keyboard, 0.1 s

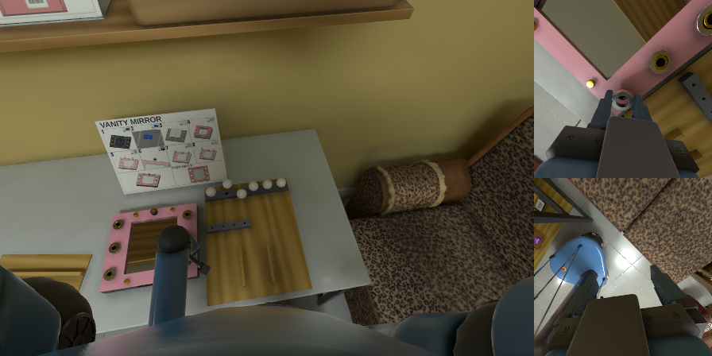R 511 767 -92, 0 100 0, 90 0 -44, 94. L -262 811 209, -15 99 4, 70 8 71, 37. Base. Camera 884, 0 84 54, 100 0 0

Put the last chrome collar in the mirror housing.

L> f4 s1 x37
